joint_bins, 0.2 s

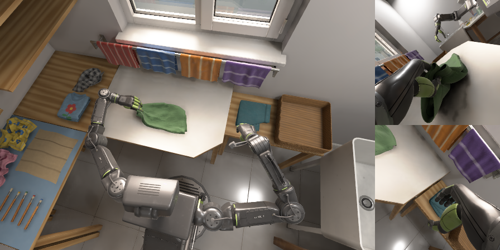R joints 104 74 -78 115 90 -76 24, 449 -291 936, 1 1 -100, 94 34 1, 50, tips 15 14 124, 21 79 125, 4 79 125, -12 80 122, -27 82 109. L joints 77 54 -68 44 149 -99 -94, 519 340 857, 6 -57 -82, 2 82 -57, 0, tips 24 -61 113, 21 -73 125, 5 -39 121, -13 -52 122, -27 -53 109. Torso joints 231. Base. Camera 80 -161 1887, 36 16 -92, 24 -97 -7

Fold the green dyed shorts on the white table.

128 128 128 128 128 128 128 133 128 128 128 128 128 128 128 128 128 128 128 128 128 128 128 128 128 128 127 128 128 128 0 128 128 128 128 128 128 128 128 128 128 128 128 128 128 128 128 128 128 128
